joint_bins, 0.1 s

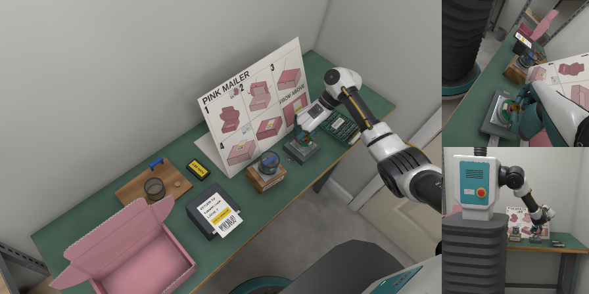R joints 29 30 67 63 -101 -91, 458 -370 887, 0 0 -100, 7 100 0, 6, tips 18 32 106, 18 62 108, 6 44 74, -10 40 66, -22 39 59. Torso joints 450. Base. Camera 148 206 1738, 44 -32 -84, -57 -82 1

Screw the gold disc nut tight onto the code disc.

127 129 130 129 129 131 15 128 126 128 129 126 127 128 128 128 128 128 128 128 128 128 128 128 128 128
